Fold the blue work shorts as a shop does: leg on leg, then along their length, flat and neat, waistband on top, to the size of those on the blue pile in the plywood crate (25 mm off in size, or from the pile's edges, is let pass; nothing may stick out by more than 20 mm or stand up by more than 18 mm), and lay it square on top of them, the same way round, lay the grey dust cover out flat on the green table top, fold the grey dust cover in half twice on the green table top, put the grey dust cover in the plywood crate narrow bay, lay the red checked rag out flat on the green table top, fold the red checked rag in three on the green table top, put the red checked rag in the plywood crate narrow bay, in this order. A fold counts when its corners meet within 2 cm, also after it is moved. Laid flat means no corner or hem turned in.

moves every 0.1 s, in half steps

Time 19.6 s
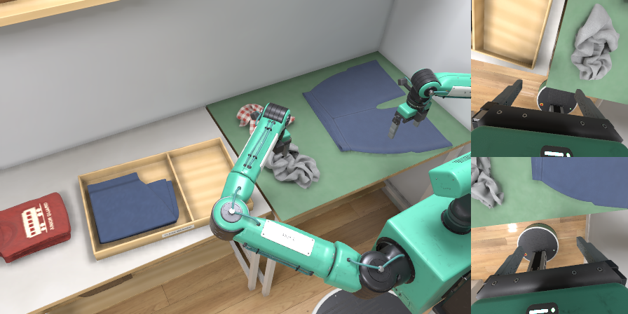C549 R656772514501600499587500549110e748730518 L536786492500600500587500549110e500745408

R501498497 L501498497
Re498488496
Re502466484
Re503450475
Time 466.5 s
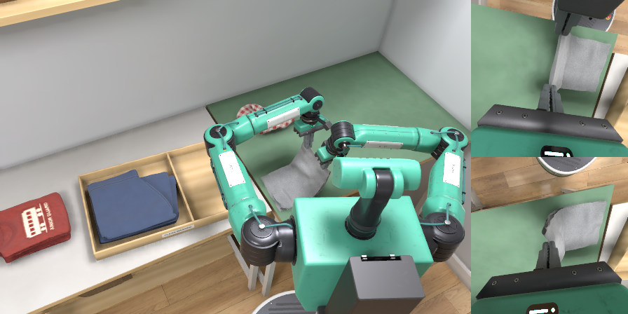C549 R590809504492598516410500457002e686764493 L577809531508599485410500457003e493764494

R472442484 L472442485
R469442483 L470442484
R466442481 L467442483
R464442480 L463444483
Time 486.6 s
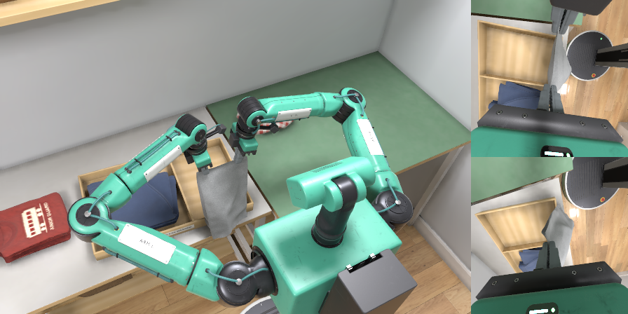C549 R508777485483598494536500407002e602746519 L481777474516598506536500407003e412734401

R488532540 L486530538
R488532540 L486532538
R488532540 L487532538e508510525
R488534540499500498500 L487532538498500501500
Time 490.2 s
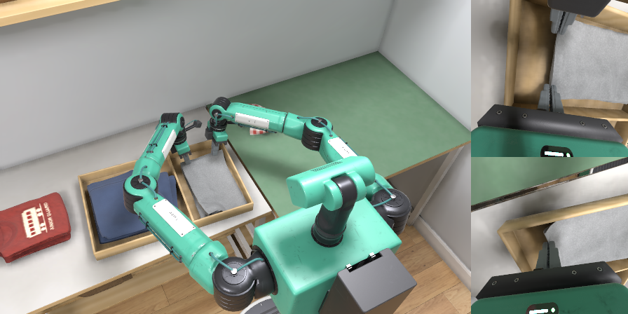C549 R487832539488597481536486408002e580773513 L460832528521598494535487407003e435763440

R504498498
hold
R504498498
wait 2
R502498504 L499498503497500499500
R498498510 L495500509
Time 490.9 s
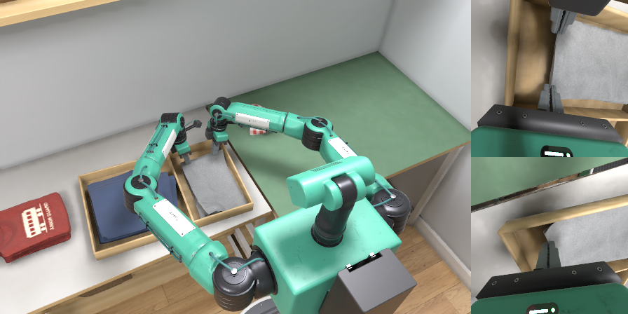C549 R488832539488597481536486408002e580773513 L460832528521597493535486407003e436763441

R494502518497500499500 L492504516
R491506521 L491506521498500501500
R491508521497500499500 L489508522
R492508518499500498500 L491510519497500499500
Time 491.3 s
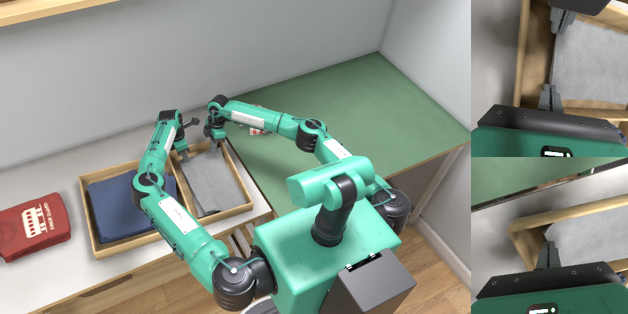C549 R485833544489597479535484408002e573773510 L458833533522597492535484408003e441765445

R494510518499500498500 L492510516
R495512515499500498500 L493512514498500501500
R496514512 L494514511
R498514510 L495514509
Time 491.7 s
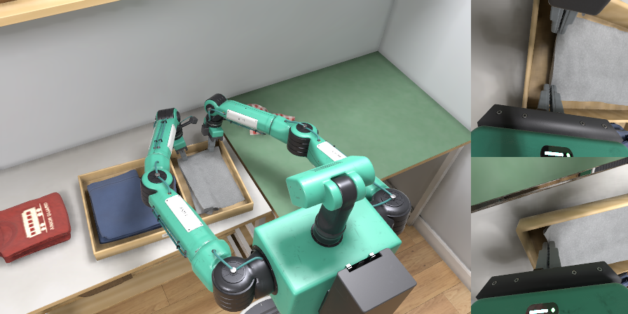C549 R483836547490597478535483408002e565773505 L456836536522597490535483408003e447768449

R500512504 L498512505
R503508501500500500500 L499508503
R504504498
hold
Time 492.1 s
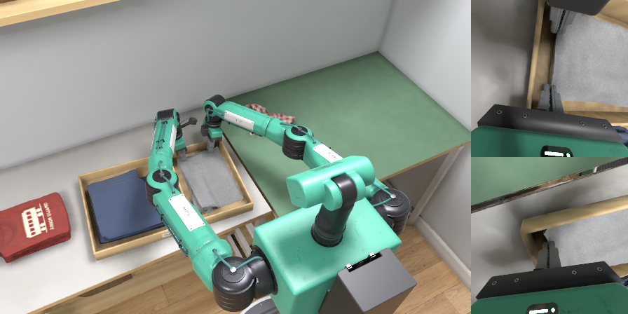C549 R483839549490597478535483408002e561774503 L455839538522597490535483408003e449769451

hold
R505496496
L501498497
hold
R507496495
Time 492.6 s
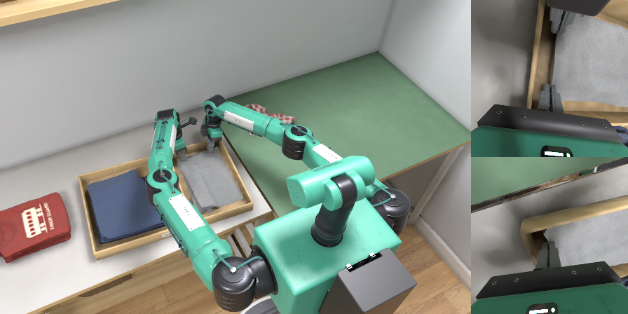C549 R483839549490597478535483408002e561774503 L455839538522597490535483408003e449769451

R506496493
hold
R507498495
hold
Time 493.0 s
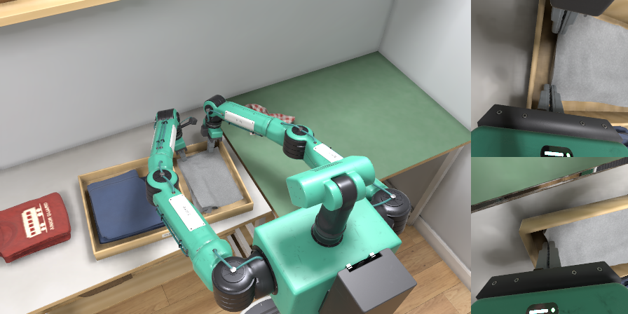C549 R483838548490597478535483408002e562774503 L455839538522597490535483408003e449769451

hold
R505498496500500500512 L501498497500500500511
hold
L502498495
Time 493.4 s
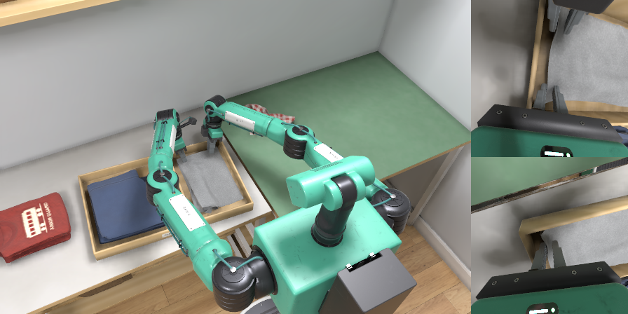C549 R483839548490597478535483408014e563774504 L455839538522597490535483408014e450770451

hold
hold
R504496494
L505496496
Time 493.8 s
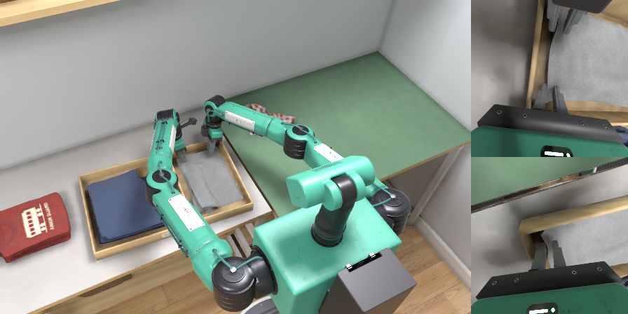C549 R483838548490597478535483408014e563774504 L455839537522597490535483408014e449769451

R506496493 L504496494
R505496491 L503496492
R506484493503500501500 L504484494503500501500
R505468496508500503500 L503468497505500502500
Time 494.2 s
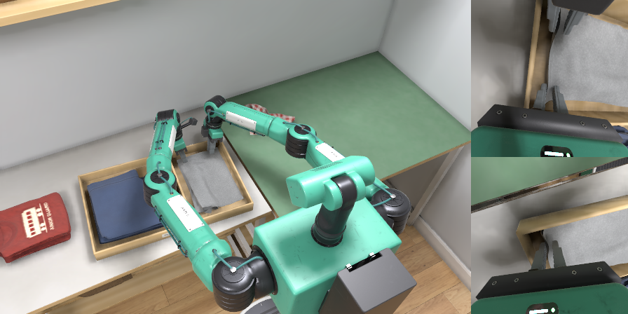C549 R483838547490597478535483408014e565774505 L455838537522597490535483408014e447769449

R503452497510500504500 L503452497510498504500
R504446494513500505506 L504446494513500505506e467466477
R509450479513500505500 L508450477513500505500
R518460460510500504507 L515460459510500502504
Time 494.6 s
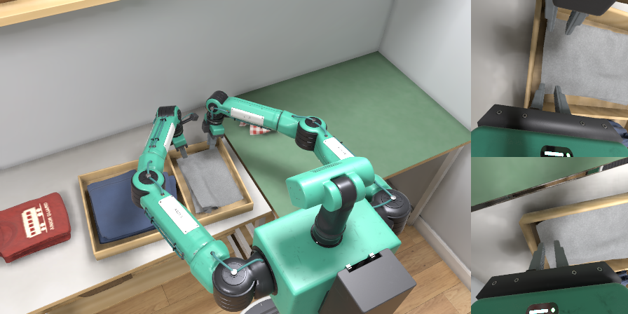C549 R484828546486598487536493407020e575770511 L456828535519598499536492407020e439762443

R525468440506500504500 L524468438507500501500
R530474425505500502505 L528474426505500502505
R533480417505500502500 L532480415505500502500e444480439
R531486413505500502505 L531486413505500502505e451480440
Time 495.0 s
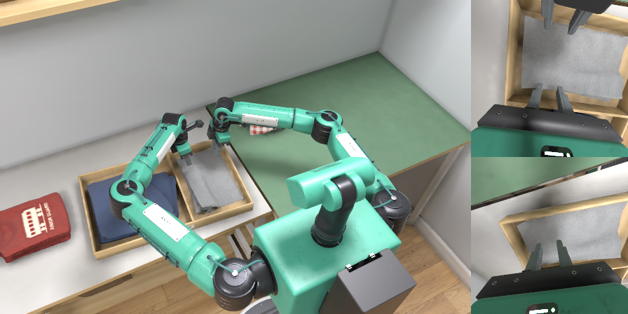C549 R490823532484598492536498407029e590768517 L461823521517599504536498407029e426757430

R531492418e541504509 L531492418504500500500e460486445
R529500423500500500505 L527500424502500499505
R527500428500500500500 L527498428
R525496429500500500505 L525496429500500500505
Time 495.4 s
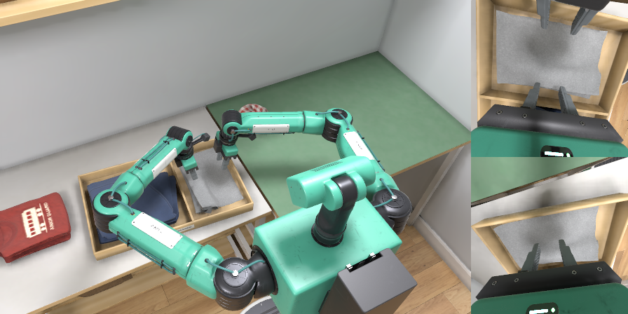C549 R496822516484598494535501407039e598768518 L467822505516598507536500407039e418754419

R527500428 L526498427
R526502427498500501504 L526500427498500501504e481498465
R524504434 L524502434e486494471
R523504441 L520504440e485494469
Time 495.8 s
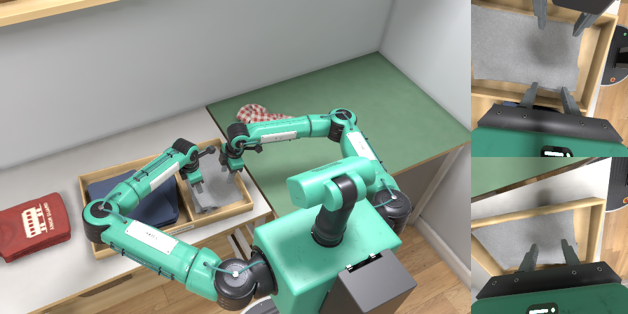C549 R501823501483598494535500406048e602769519 L472823490516599506536500407048e413754411

R518502454 L516502455
R511500465 L512500467
R507500480 L509500479
hold
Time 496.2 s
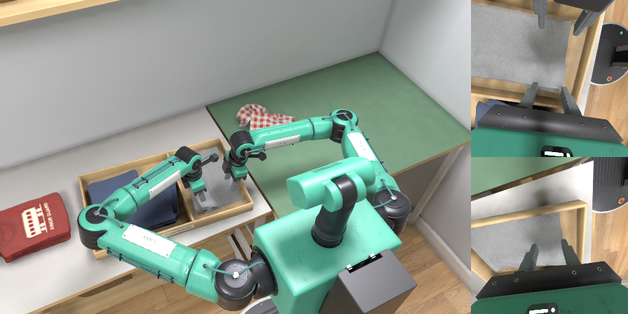C549 R503823493483598494535500406048e602770519 L475823483516599506536500407048e412753407

hold
hold
hold
hold
R500500500
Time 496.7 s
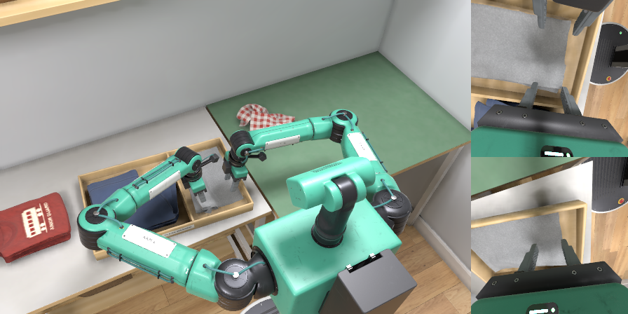C549 R503823493483598494535500407048e602770519 L475823483516599506536500407048e412753406

R498500501 L503498501
hold
hold
hold
R508496499504494500500 L506500498500500500497
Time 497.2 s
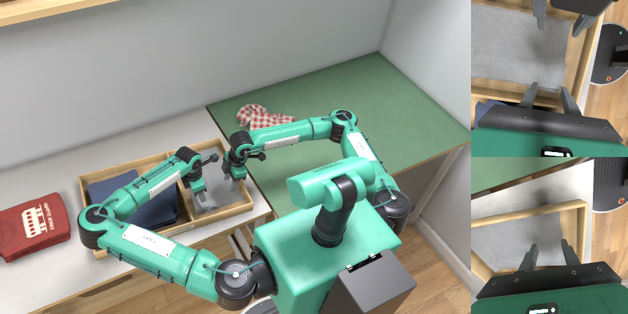C549 R503823494483598494536500407048e602770519 L475823483516599506536500407048e412753407

R513496499507486501500 L506504498
R519496499512478502500 L507508497500500500491
R523494499514470503500 L509512496502500499481
R525494498515468505500 L511512495
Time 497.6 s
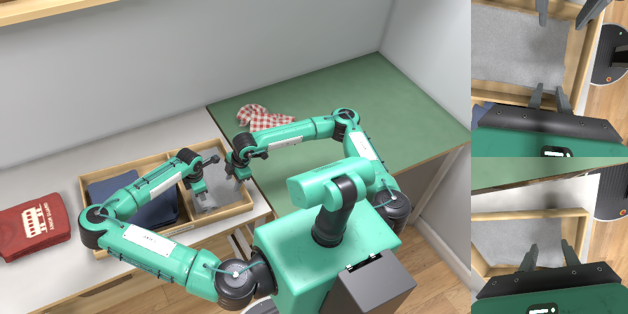C549 R506823494483598498549507413048e605769520 L476825483516598506536500407026e412754407

R525494498517468504500 L509512496500500500491
R524496496517466504500 L510512498
R521496498517466504503 L508514499500500500492
R519498499516468502500 L508512499
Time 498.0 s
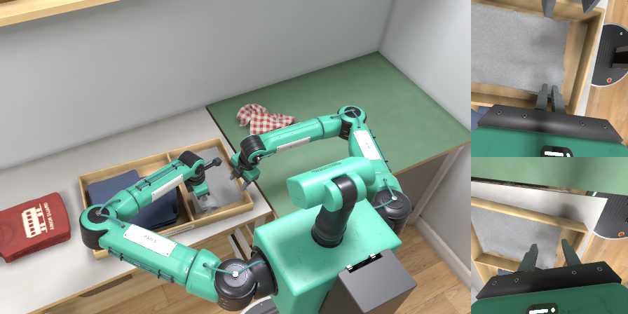C549 R510822493479598505568519429051e610767520 L478828482517598506536500407009e412756408

R518498497515468500500e516486502 L507510497
R518498497516468498500e512484502 L506512498
R518500497517468495504e503480501 L506512498
R516502498517468493500e503486501 L506512498
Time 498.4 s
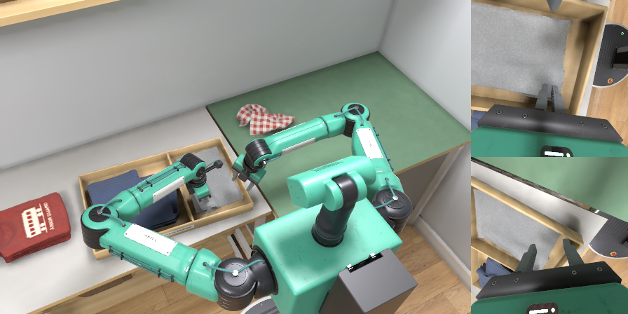C549 R514822493478597512583525449055e612763520 L479831482516598506536500407009e412757409

R517502499517468493500 L504512498500500500503
R514500498518470492500 L504510500501500502503
R514504496518470492505 L504514498501500502488
R509500496517468493500 L502510499500500500500
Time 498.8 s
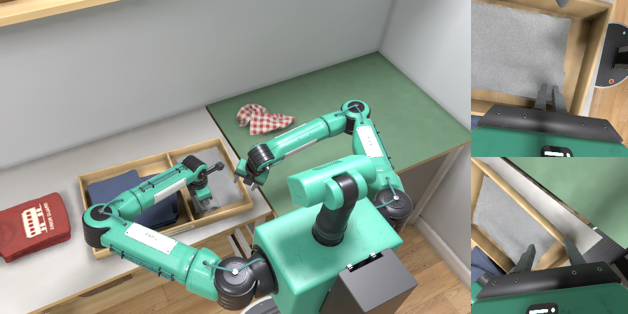C549 R517823493480596520593525473060e612760521 L479834482516599506536500407006e413758410

R509502496516468491500 L501510497
R507502495515468489500 L501508497
R508504492514470488505 L502510499
R506504493514470486500 L502510499
